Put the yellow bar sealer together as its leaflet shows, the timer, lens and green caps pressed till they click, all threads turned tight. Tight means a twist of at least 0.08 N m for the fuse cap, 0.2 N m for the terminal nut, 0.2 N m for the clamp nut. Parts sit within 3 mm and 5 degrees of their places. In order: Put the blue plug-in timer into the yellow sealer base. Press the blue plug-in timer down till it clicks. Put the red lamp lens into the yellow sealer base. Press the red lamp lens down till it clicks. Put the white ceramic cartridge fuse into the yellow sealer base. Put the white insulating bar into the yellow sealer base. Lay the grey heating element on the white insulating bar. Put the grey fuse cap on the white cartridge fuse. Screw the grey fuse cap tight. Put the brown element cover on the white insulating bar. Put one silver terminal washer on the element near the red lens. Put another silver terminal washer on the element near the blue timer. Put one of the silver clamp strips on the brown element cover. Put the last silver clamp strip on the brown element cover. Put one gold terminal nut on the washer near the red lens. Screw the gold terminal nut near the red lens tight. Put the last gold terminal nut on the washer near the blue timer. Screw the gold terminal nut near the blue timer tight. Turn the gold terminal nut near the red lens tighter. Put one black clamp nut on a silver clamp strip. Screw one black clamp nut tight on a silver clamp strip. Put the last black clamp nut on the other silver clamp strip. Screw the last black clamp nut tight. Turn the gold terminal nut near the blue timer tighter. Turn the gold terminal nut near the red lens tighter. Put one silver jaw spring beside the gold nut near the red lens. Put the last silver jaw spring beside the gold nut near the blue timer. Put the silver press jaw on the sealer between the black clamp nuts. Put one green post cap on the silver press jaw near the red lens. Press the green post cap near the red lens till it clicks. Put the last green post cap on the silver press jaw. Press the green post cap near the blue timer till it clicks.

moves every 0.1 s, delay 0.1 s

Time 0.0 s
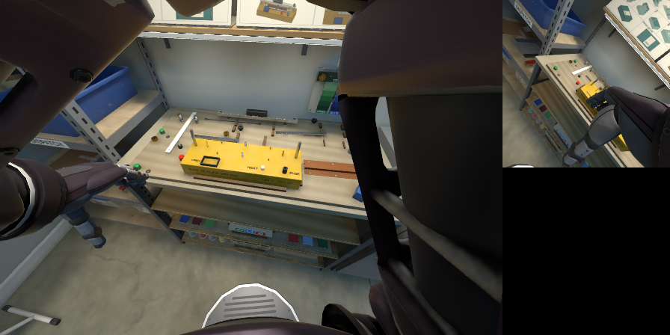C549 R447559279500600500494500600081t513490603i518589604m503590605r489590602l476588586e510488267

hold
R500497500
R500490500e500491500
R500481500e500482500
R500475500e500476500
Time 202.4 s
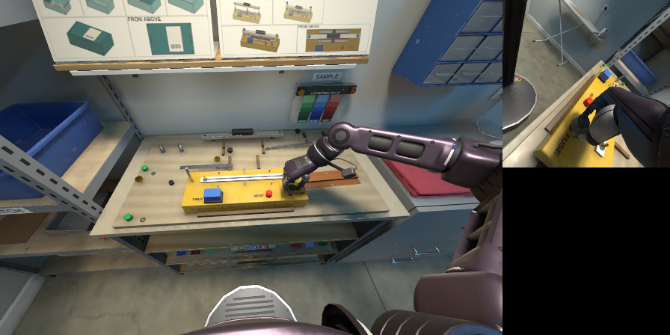C549 R533606320500600500401500487016t515520605i512559606m505537559r492535552l482534547e602549281

Rt487503500i512498500
Rt485506500i514494500
Rt490507499i510493499
Rt498509499i502491499
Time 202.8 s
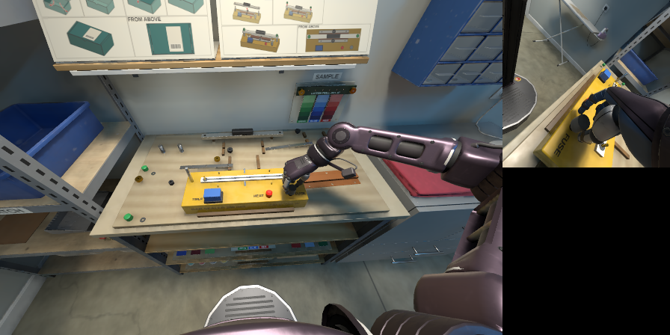C549 R533606320500600500401500487010t500524605i527555606m505537559r492535552l482534547e602549281

Rt506511499i496490498
Rt508511499i493489498
Rt509507500i494492498
Rt509507499
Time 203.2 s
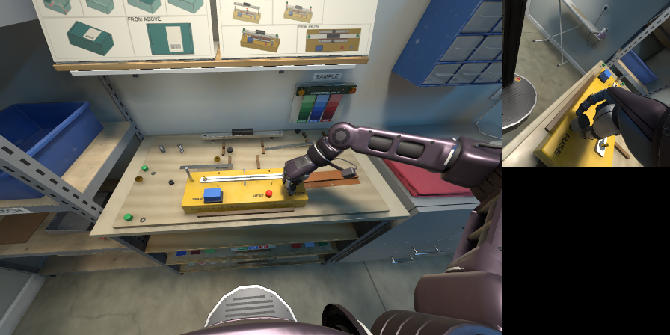C549 R533606320500600500401500487004t501528605i525551606m505537559r492535552l482534547e602549281

Rt510507499i495493497
Rt510507498i494493497
Rt511508498i494493497
Rt511509497i493492497
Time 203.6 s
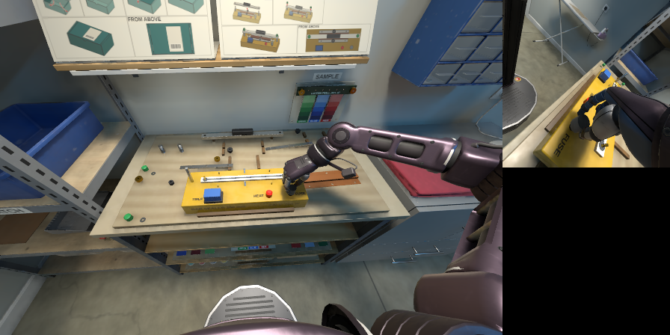C549 R533606320500600500401500487008t505525605i521554606m505537559r492535552l482534547e602549281

Rt511510497i494491497
Rt510511497i495490497
hold
Rt504500500i498501500
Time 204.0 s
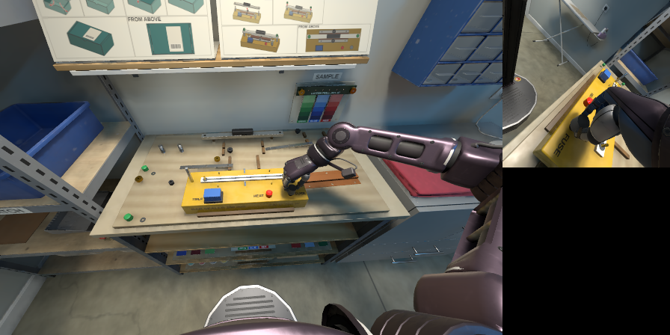C549 R533606320500600500401500487011t513523605i513556606m505537559r492535552l482534547e602549281

Rt502497499i499504500
Rt500496499
R499500499t495498499i504503499
Rt489501500i510499500
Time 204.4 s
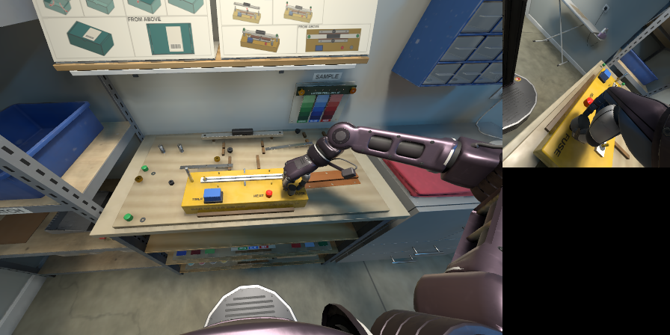C549 R533606320500600500401500487016t514520604i513559606m505537559r492535552l482534547e602549281

Rt485505500i514496500
Rt487507500i513494500
Rt495508500i506492499
Rt503510499i498490498
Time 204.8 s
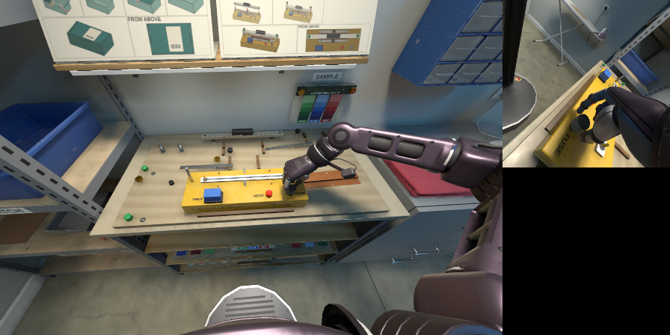C549 R533606320500600500401500487008t498525605i528554606m505537559r492535552l482534547e602549281

Rt508511499i493488498
Rt510507499i494492498
hold
Rt509506499i495493497
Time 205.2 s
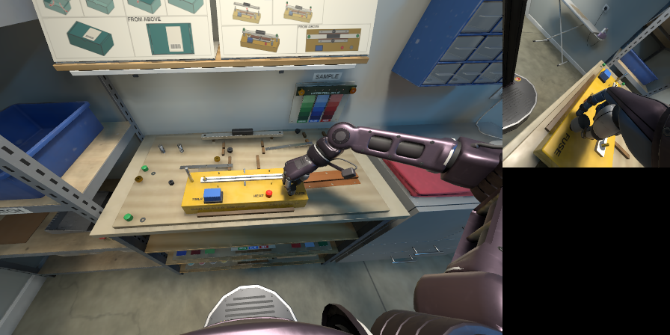C549 R533606320500600500401500487004t502528605i524551606m505537559r492535552l482534547e602549281

Rt510507498i495493497
Rt510508498i494493497
Rt511508497i494493497
Rt510509497i494492497
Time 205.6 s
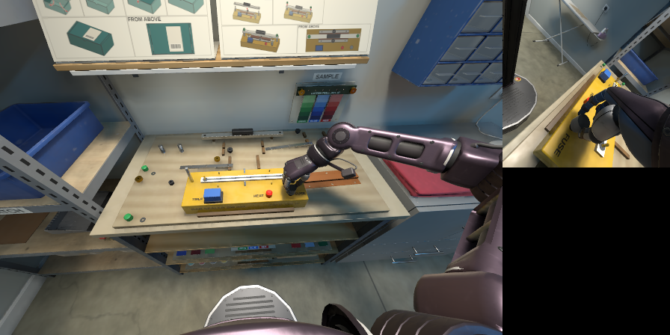C549 R533606320500600500401500487008t507525605i520554606m505537559r492535552l482534547e602549281

Rt509510497i494491497
Rt508511497
Rt504500500i497501500
Rt502497500i499504500
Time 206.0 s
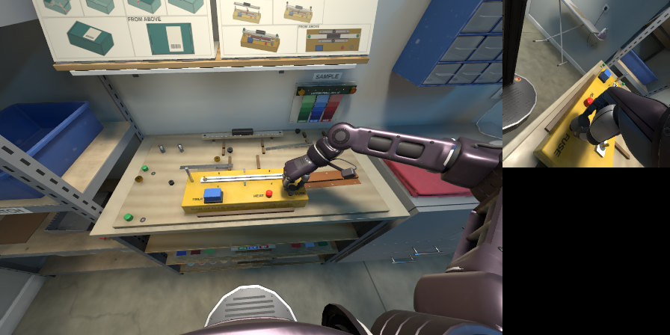C549 R533606320500600500401500487011t514523605i512555606m505537559r492535552l482534547e602549281

Rt501496500i499505500
Rt498497500i502504500
Rt492499500i508501500
Rt486503500i513497500
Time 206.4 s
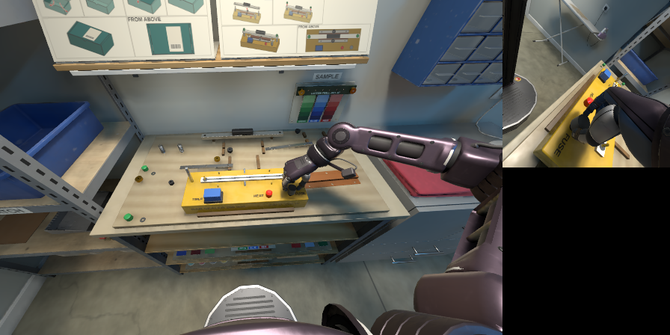C549 R533606320500600500401500487017t512520605i515560606m505537559r492535552l482534547e602549281

Rt485506500i514493500
Rt491508500i508493500
Rt500510499i501491499
Rt507512499i495489498
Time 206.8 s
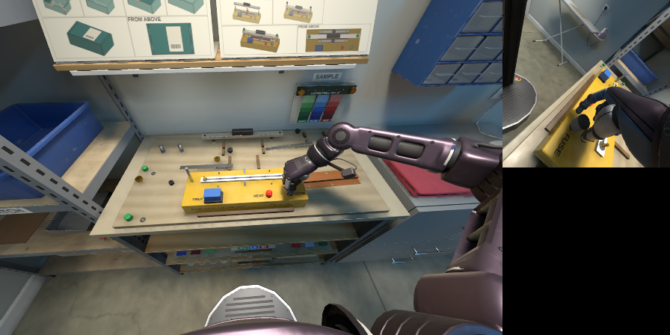C549 R533606320500600500401500487006t499527605i527552606m505537559r492535552l482534547e602549281

Rt509511498i494489497
Rt509506499i494493498
Rt509506499
Rt510506499i494493497
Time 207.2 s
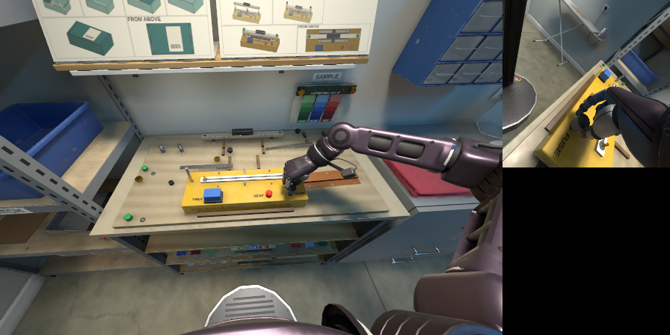C549 R533606320500600500401500487004t502528605i524551606m505537559r492535552l482534547e602549281

Rt510507498i494493497
Rt511508498i494493497
Rt511509497i494492497
Rt510510497i495491497
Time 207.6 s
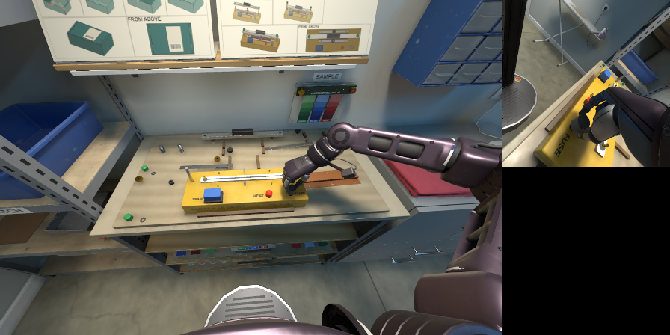C549 R533606320500600500401500487009t508524605i518554606m505537559r492535552l482534547e602549281

Rt509511497i496490497
hold
Rt503499499i498502500
Rt502496499i499505500
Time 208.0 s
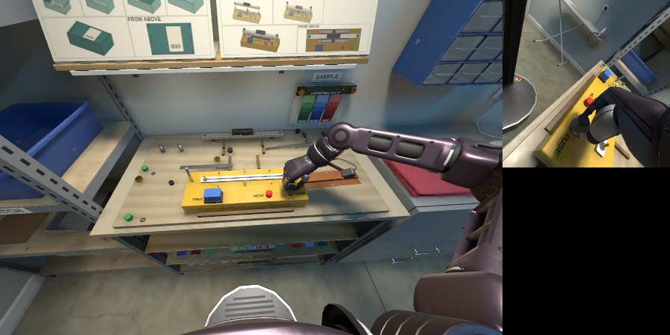C549 R533606320500600500401500487011t514523605i512556606m505537559r492535552l482534547e602549281

Rt500496500i500505500
Rt494498500i505503500
Rt487501500i511499500
Rt484506500i514494500
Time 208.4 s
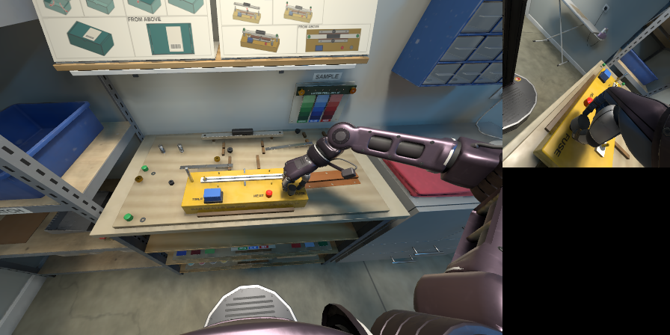C549 R533606320500600500401500487017t510520605i517560606m505537559r492535552l482534547e602549281

Rt489508500i511493500
Rt497509499i504492499
Rt505511499i497490498
Rt508511499i493489497
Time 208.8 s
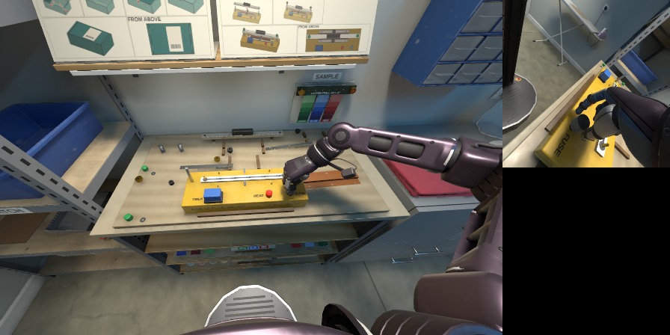C549 R533606320500600500401500487004t500528605i526551605m505537559r492535552l482534547e602549281

Rt509507500
Rt509507499i495492498
Rt510507499i496493498
Rt510507498i494493497
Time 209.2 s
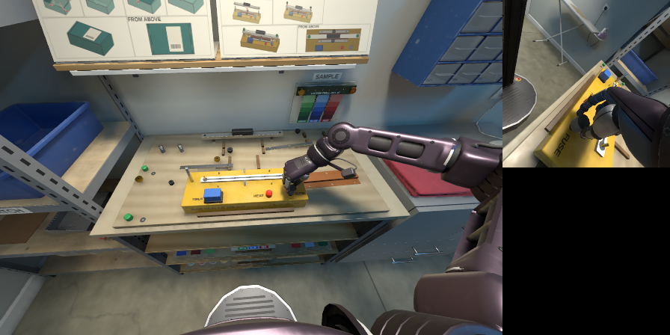C549 R533606320500600500401500487005t502527605i524552606m505537559r492535552l482534547e602549281

Rt511507498
Rt511508497i493492497
Rt511510497
Rt510511497i495490497
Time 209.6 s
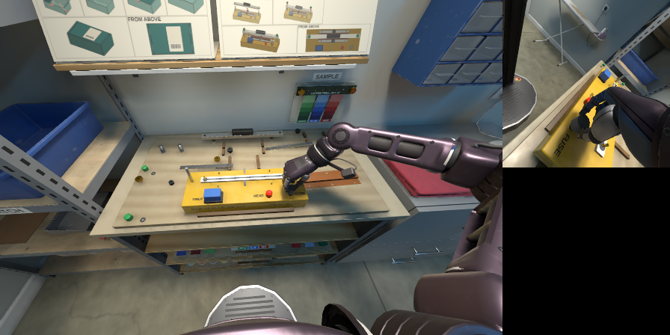C549 R533606320500600500401500487010t509523605i517555606m505537559r492535552l482534547e602549281

Rt508512497
Rt504500500i497501500
Rt502497499i498503500
Rt501496499i499504500
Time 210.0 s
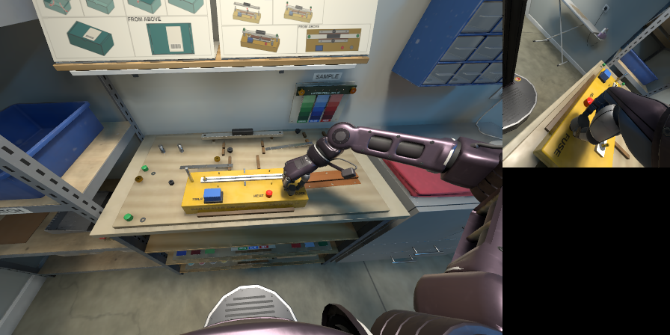C549 R533606320500600500401500487013t514522605i512557606m505537559r492535552l482534547e602549281

Rt497497499i503503499
Rt491500500i509501500
Rt486504500i514496500
Rt486507500i513494500
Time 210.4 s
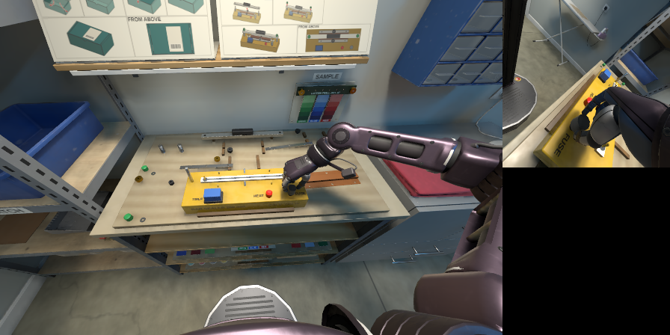C549 R533606320500600500401500487016t507520605i520559606m505537559r492535552l482534547e602549281

Rt493508500i507492499
Rt501510500i499491499
Rt507512499i494489498
Rt510508500i494491498
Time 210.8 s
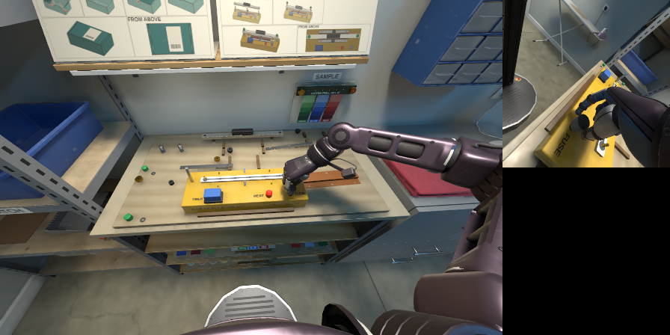C549 R533606320500600500401500487004t500528605i526551606m505537559r492535552l482534547e602549281

hold
Rt510507499i495493497
Rt510507498i494493497
Rt510507498i493493497
Rt511508497i493492497
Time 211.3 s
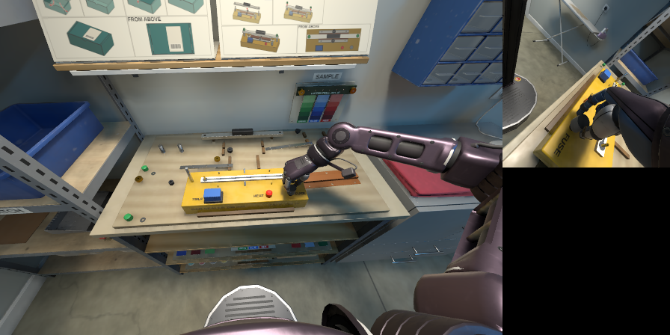C549 R533606320500600500401500487007t504526605i523553606m505537559r492535552l482534547e602549281

Rt511509497i494491497
Rt510510497i495490497
Rt509512497
Rt505501500i497500500
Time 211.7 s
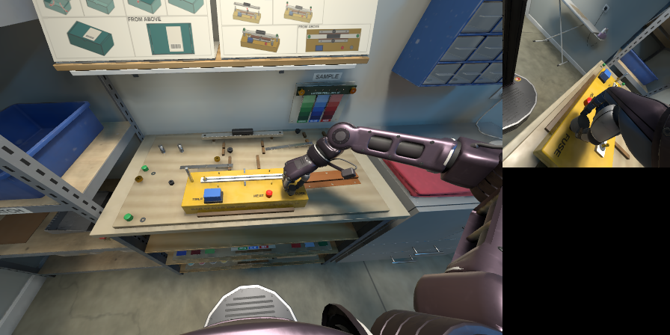C549 R533606320500600500401500487011t511523605i515555606m505537559r492535552l482534547e602549281

Rt503499500i498502500
Rt502497500i499504500
R499500499t499497499i501503499
Rt493498499i507502499
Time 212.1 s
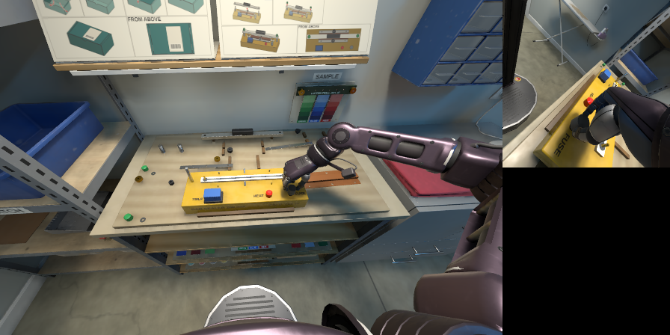C549 R533606320500600500401500487015t515521605i512558606m505537559r492535552l482534547e602549281

Rt487502500i512498500
Rt485506500i514495500
Rt490508500i509493500
Rt498509499i502491499
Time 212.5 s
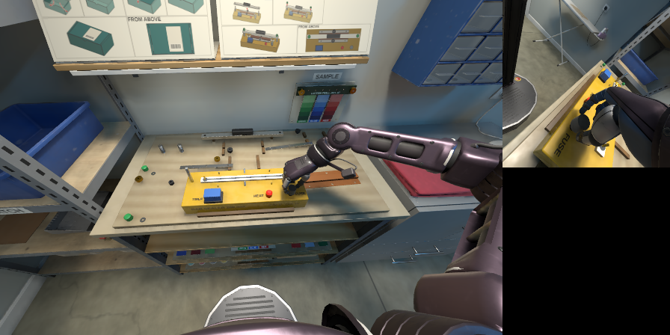C549 R533606320500600500401500487012t501522605i526557606m505537559r492535552l482534547e602549281

Rt505511499i495489498
Rt508511499i493489498
Rt509507500i494492498
Rt509507499i495493498
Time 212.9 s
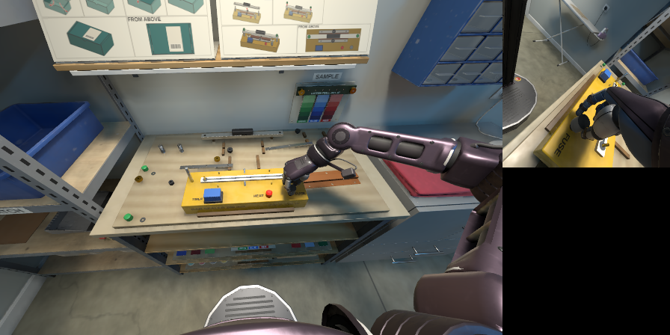C549 R533606320500600500401500487004t501528605i525551606m505537559r492535552l482534547e602549281

R499500500t510507499i495493497
Rt510507498i495493497
Rt511508498i494492497
Rt511509497i494492497
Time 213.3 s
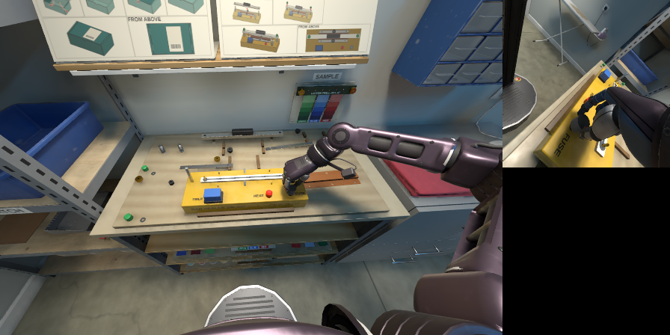C549 R533606320500600500401500487008t504526605i521554606m505537559r492535552l482534547e602549281

Rt510510497i494491497
Rt509511497
Rt508512497i498489497
Rt504500500i498501500
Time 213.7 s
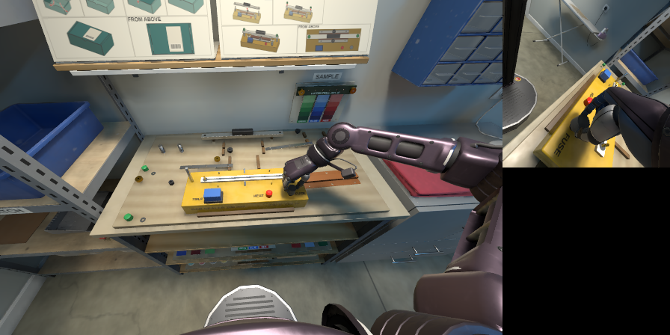C549 R533606320500600500401500487011t512523605i514556606m505537559r492535552l482534547e602549281

Rt503497499i499504500
Rt500496499
Rt496498499i504502499
Rt489501500i510499500
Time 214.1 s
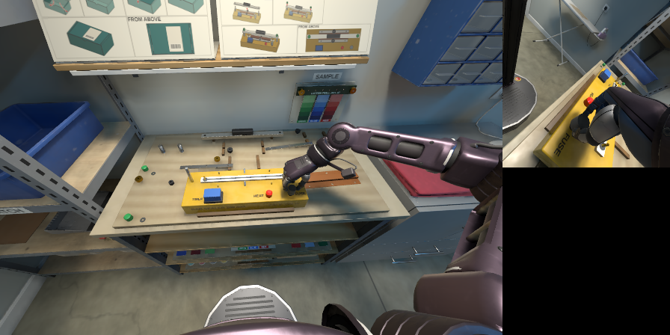C549 R533606320500600500401500487016t515520605i513559606m505537559r492535552l482534547e602549281

Rt485505500i514496500
Rt487507500i512494500
Rt495508500i505492499
Rt503510500i498490499
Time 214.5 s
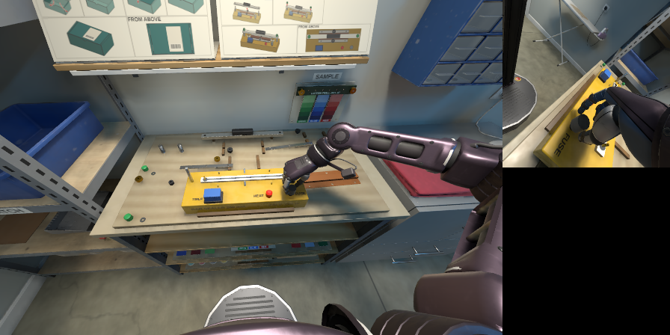C549 R533606320500600500401500487010t499524605i527555606m505537559r492535552l482534547e602549281

Rt508511499i494489498
Rt509507499i494492498
Rt509506499
Rt509506499i495493497
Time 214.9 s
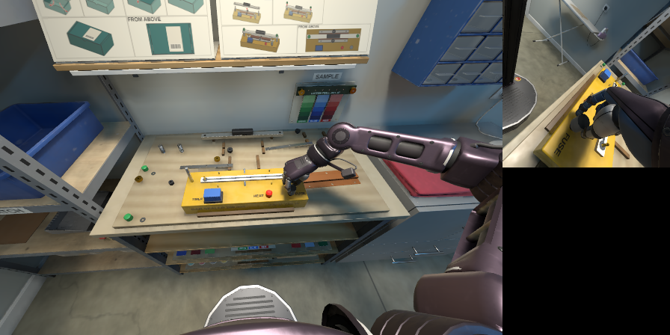C549 R533606320500600500401500487004t502528605i525551606m505537559r492535552l482534547e601549281

Rt509507498i494493497
Rt510508498i494493497
Rt511508498i493493497
Rt512509497i494492497
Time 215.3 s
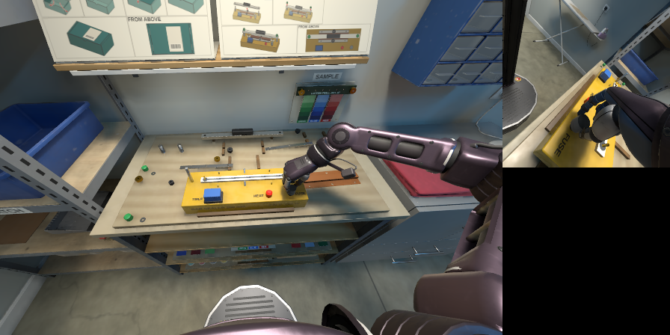C549 R533606320500600500401500486007t504526605i521553606m505537559r492535552l482534547e601549281

Ri495491497
Rt511510497i496490497
Rt508510498i498491498
Rt507505499i498496499
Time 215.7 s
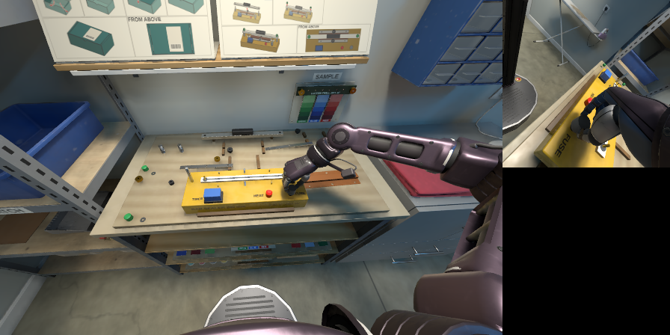C549 R533606320500600499401500486010t508524604i515555606m505537559r492535552l482534547e602549281

Rt508498500i498503500
Rt508496500i498505500
hold
Rt501498500
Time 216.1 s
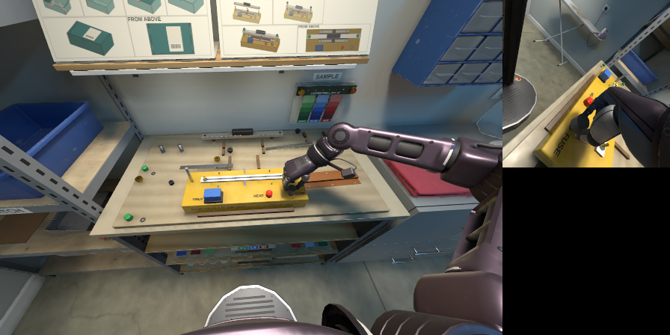C549 R533606320500600500401500486015t514521605i512558606m505537559r492535552l482534547e601549281

hold
Ri501501500
Ri500500499
Rt498500500m500500502r500500502l500500501
Rl501499503
Rt499504500i500496500m500499503r500499503
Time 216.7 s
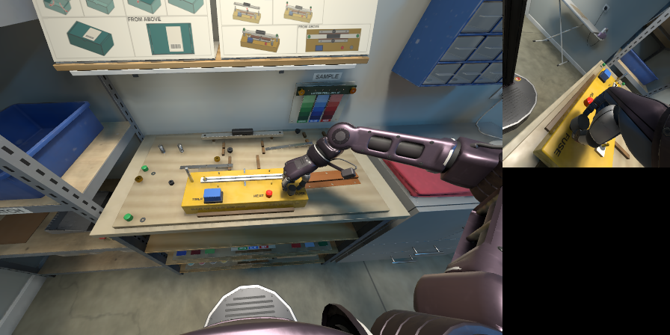C549 R533606320500600500401500487017t513519605i512560605m505537560r492535554l482534548e602549281

R499501499t499505500
R498503498t500505500i500495500
Rt500500499i500495500
Rt501507498i501494498r500500499l500500499
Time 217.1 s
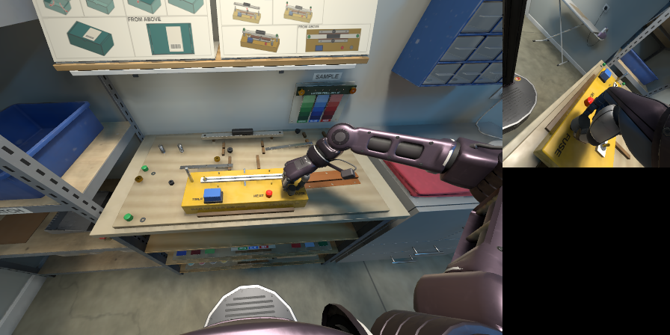C549 R533607320500600500401500487013t512521605i512556606m506536562r492534556l482533550e601549281

Rt501515496i502487496m500500498r500500498l500500498
Rt502523493i503481493m500500497r500500497
Rl500500498
Rm500500497r500500498l500500498
Rm500500497r500500498
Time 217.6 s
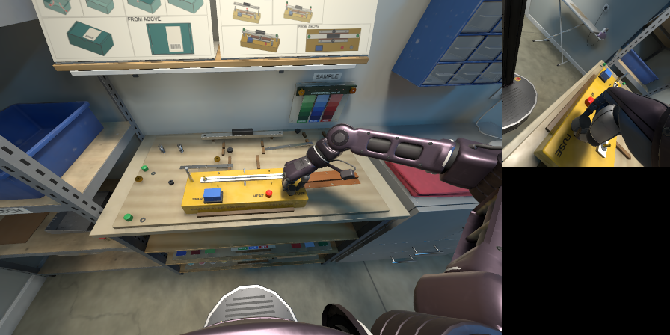C549 R533607320500600500401500487010t513523604i513555605m506536559r492534553l482533548e601549281

Rr500500498l501500498
Rm500500497r500500498
R499500499501501500500
R498500499501504500500m500500497r500500498l500500498
R498500499500508500500
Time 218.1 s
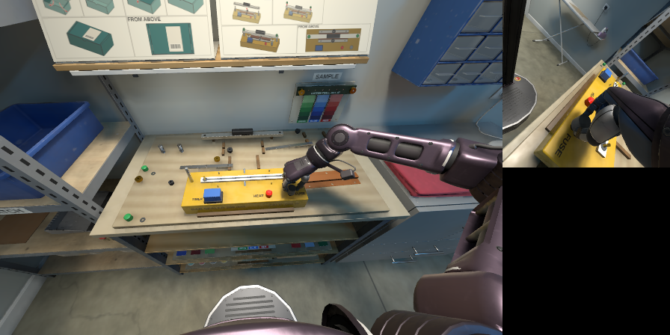C549 R533607320500600500401500488010t513523604i513555605m506536555r492533550l483533546e602549280

R499499499500510500500
R499499500500510500500m500501499r499501498l500501499
R499500500500510500500
R498500500500510500500
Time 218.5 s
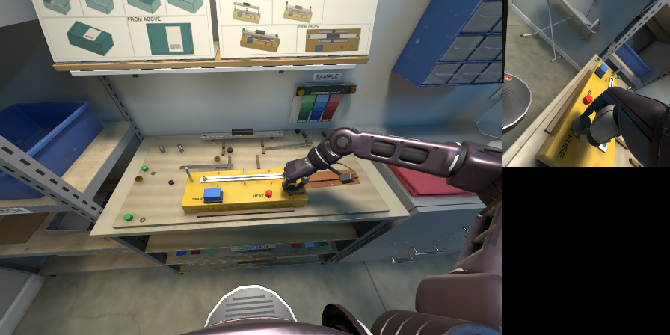C549 R533607320500600500400500500010t512523604i513554605m506537553r492534548l482534544e603549279

R499500500500510500500
R499499500500510500500t505521493r500501499l500501499
R499499500500510500500
R499500501500509500500
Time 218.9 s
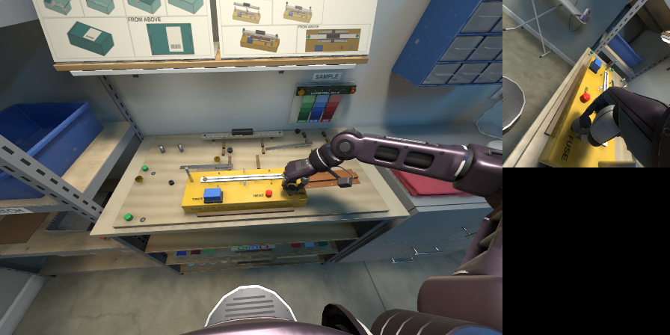C549 R533607320500600500401500514010t510524604i513554605m506537553r491535547l482535543e605548277

R499500501500507500500
R499500501500505500500
R499500500500504500500t508521493r500501500
R499500500501504500500
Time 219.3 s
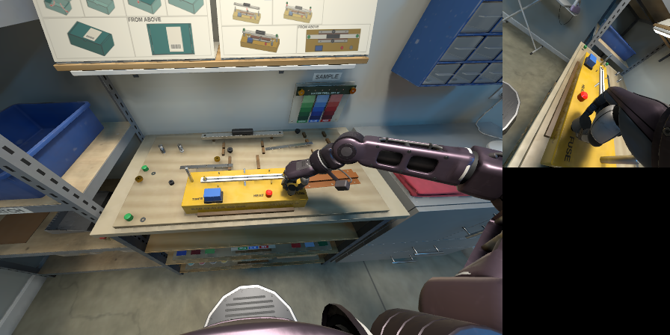C549 R532607320500600500403500522010t509524604i513554605m506537553r492535547l482535543e605548276

R499500500501504500500
R499500501500504500500
Rt510521493e501496499
R499500500500503500500
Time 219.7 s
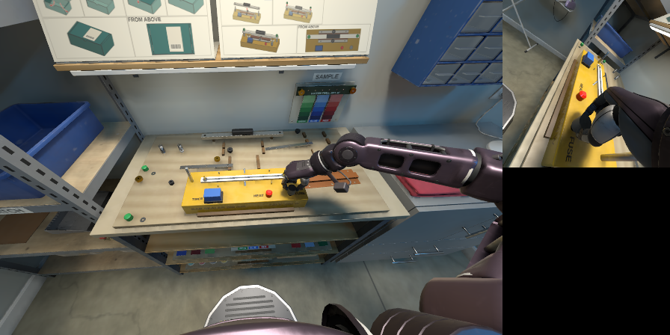C549 R532607320500600500404500527010t509524604i513554605m506537553r492536547l482535543e605548276

R499500500500504500500
R499500500500499500500
hold
Rt511522492i503484494
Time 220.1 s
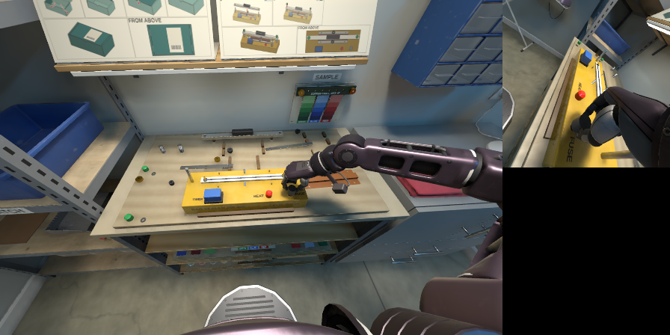C549 R533608320500600500404500527010t509524604i513554605m506537553r492536547l482535543e605548276

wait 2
Rt508516495i501487496
Rt503505499i500496499
Rt500499500i500501500
Rt500497500i500503500
Rt500495500i500505500
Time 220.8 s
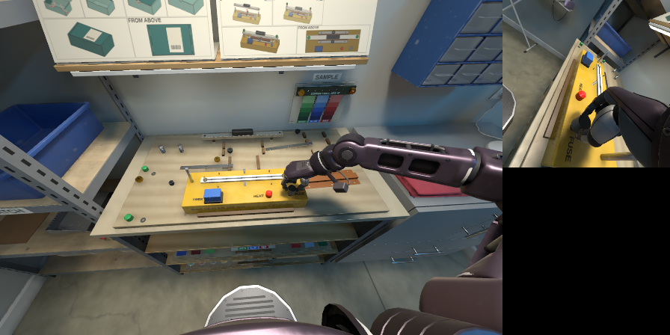C549 R532608320500600500404500527013t510521604i514556605m506537553r492536547l482535543e605548275

Rt502493500i499508500m500499504r500500503l500499503
Ri499505500m500500505r500499503
Rt502497500m500500506r500498506l501498505
R499499499m499500505r500499503l500500503
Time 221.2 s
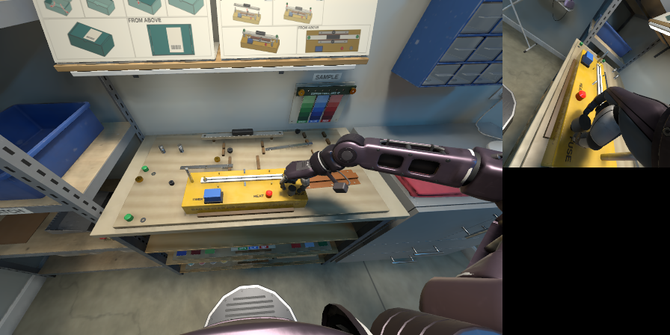C549 R532608320500600500404500527022t511515604i513562605m506537558r492535550l482534546e605548275

R499497499t501501500m499500504r500500503
R499495499r500500502l500500501
R499492500i500501500l500500501
R499490500m500500501r500500502
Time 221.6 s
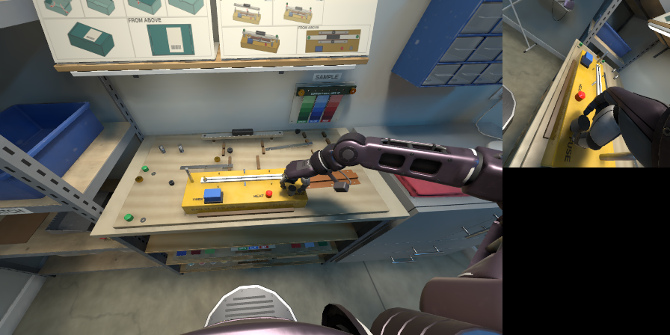C549 R533606320500600500404500527021t512516604i513562605m505537561r492534554l482534548e606548275

R499487500l500500501
R499485499r500500501
R499489499l501499501
hold
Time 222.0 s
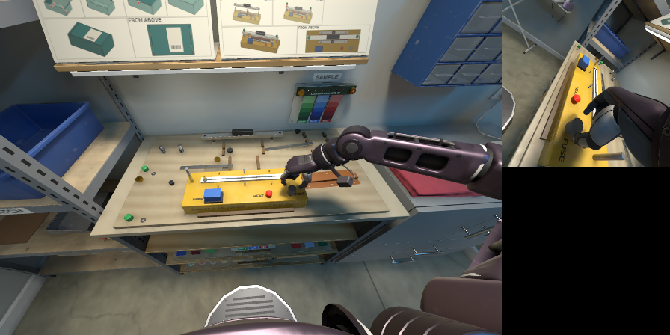C549 R533601320500600500404500527021t512516604i513563605m505537562r492534555l482534549e606546274

hold
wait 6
R498500500
hold
hold
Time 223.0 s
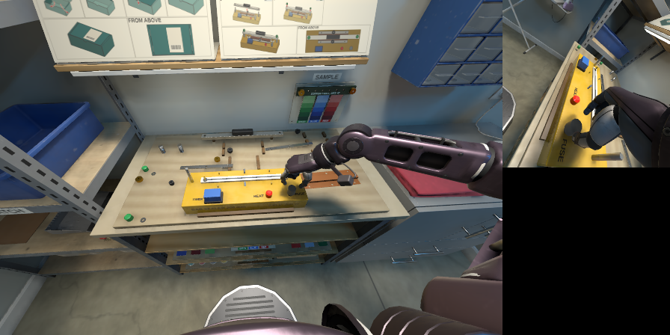C549 R532601320500600500404500527021t512516604i513563605m505537562r492534555l482533550e606546275

hold
Rt500499501i500501501m500500501
Rt500494501i500507501m500501508r500499504l500499501
Rt500484501i501516501m499510527r499499520l501498512
Rt501478499i502521499m498535540r497522543l499508532
Rt501479498i502519498m498546535r497550543l494535540
